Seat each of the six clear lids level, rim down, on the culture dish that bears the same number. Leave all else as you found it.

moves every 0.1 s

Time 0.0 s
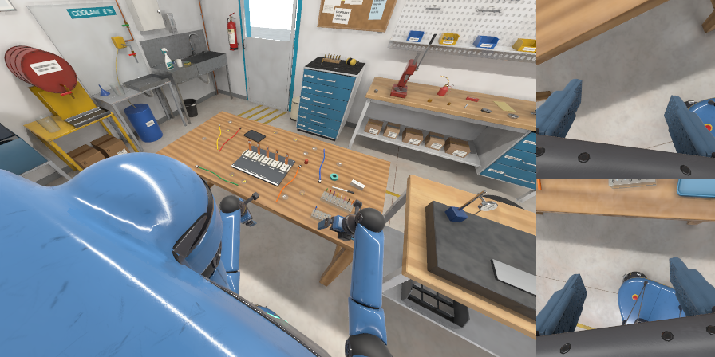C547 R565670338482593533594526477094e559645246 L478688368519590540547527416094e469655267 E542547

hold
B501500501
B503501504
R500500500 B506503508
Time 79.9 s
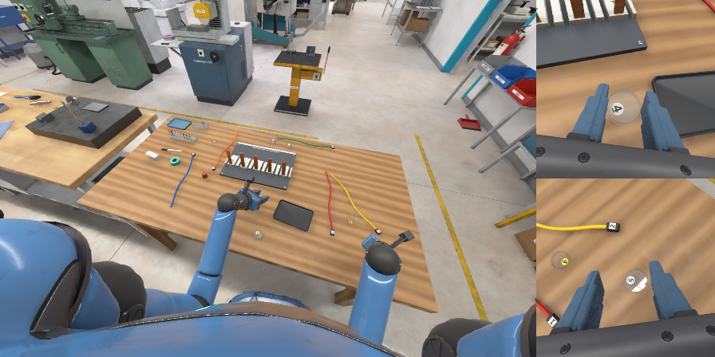C551 R602665305549578540564500423053e546650213 L498670362549566557575501434038e450654254 E508552

L556500486500514499500
L557500486500514499500
L557500485500513500500
L556499485500513500500
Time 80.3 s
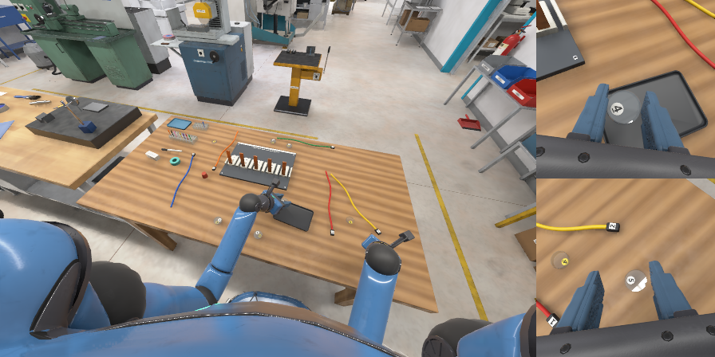C551 R602665305549578540564500423053e546650213 L523670355559566546561501420038e453653259 E508552

L556500486499513499500
L556500486499512499500
L556500486500511500500
L556500486500511500500
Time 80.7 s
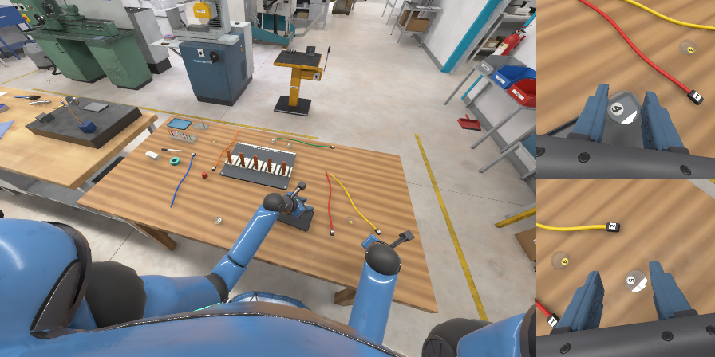C551 R602665305549578540564500423053e546650213 L545670350566566536547500412038e460652266 E508552

L556500486500510499500
L555501485500510499500
L554505486500509500500
L552512487500508500500
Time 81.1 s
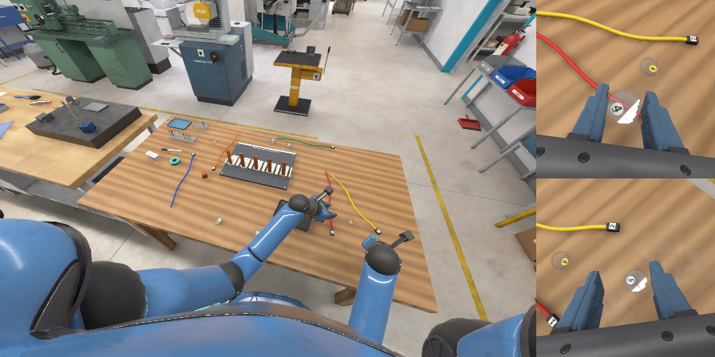C551 R602665305549578540564500423053e546650213 L569671343571566526534500406038e471648273 E508552

L548519488500508500500
L537520490500506499500
L524517493500503499500
L511510497
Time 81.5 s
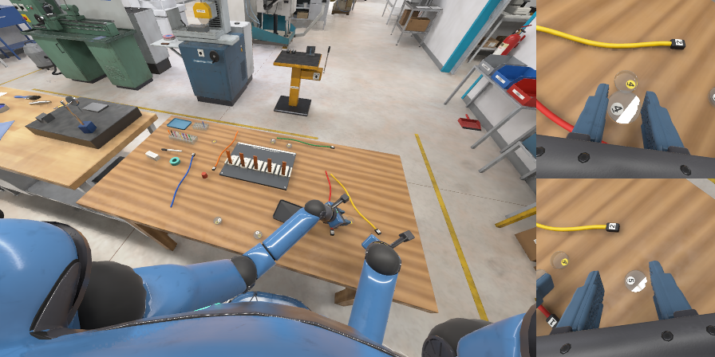C551 R602666305549578540564500423053e546650212 L586680339573566519526500403038e480644277 E508552

L503503499500501500500
hold
hold
hold
hold
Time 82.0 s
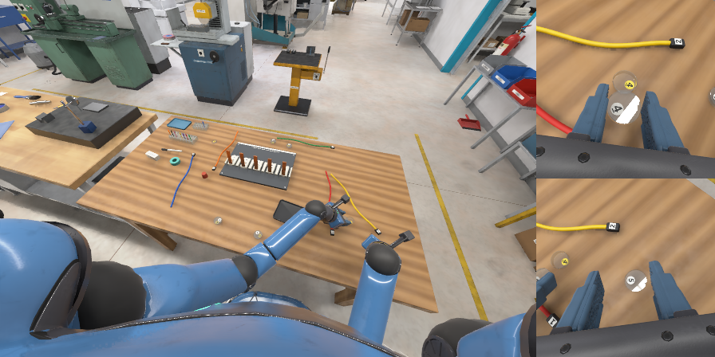C551 R602666305549578540564500423053e546650213 L586680339573566519525500403038e481644277 E508552

L511501504
L521503506
L523506506
R501500500 L520509505
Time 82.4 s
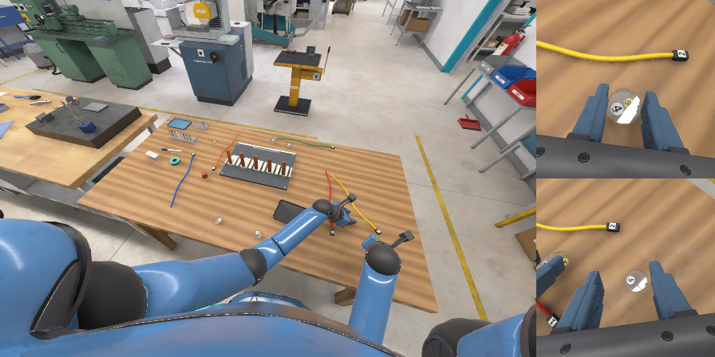C551 R602665305549578540564500423053e546650213 L594682341573566518525500403038e487640281 E508552

L512509503
L503508501
L499507500
L498506500
